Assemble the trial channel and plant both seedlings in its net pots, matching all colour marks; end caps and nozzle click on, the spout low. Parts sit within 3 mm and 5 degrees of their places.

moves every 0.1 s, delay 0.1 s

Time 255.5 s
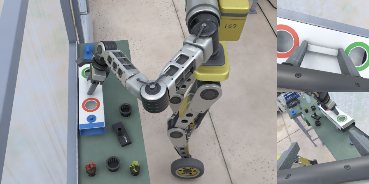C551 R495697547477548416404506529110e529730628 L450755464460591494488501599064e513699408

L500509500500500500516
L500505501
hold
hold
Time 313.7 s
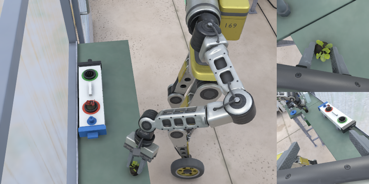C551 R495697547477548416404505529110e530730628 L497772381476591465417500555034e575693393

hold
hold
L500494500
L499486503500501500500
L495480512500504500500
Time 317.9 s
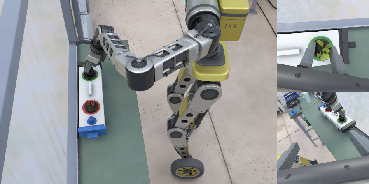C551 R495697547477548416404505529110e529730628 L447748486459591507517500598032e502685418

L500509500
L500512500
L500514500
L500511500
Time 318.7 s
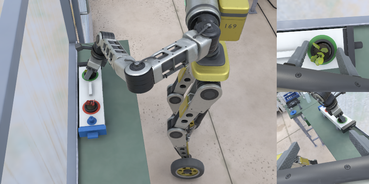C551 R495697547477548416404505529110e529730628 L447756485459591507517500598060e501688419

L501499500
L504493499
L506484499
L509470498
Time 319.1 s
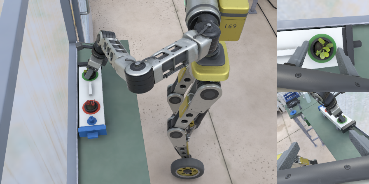C551 R495697547477548416404506529110e529730628 L448754485459591507517500598060e501688418

L511459498500500500510e508480493
L508458498e507479495
L504463499
L502475500
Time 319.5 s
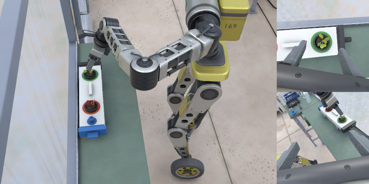C551 R495697547477548415404505529110e529730628 L452737485458591507517500598070e504681416

L501485500
L500493500
hold
hold
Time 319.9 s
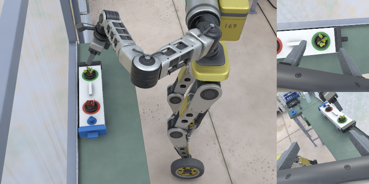C551 R495697547477548416404505529110e529730628 L452731485459591507517500598070e505678415

hold
hold
hold
hold
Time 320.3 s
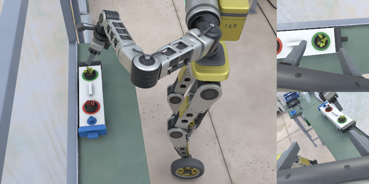C551 R495697547477548416404505529110e529730628 L452731485459591507517500598070e505678415

hold
hold
hold
hold
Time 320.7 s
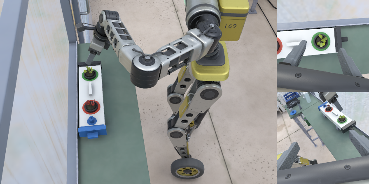C551 R495697547477548416404505529110e529730628 L452731485459591507517500598070e505678415

done
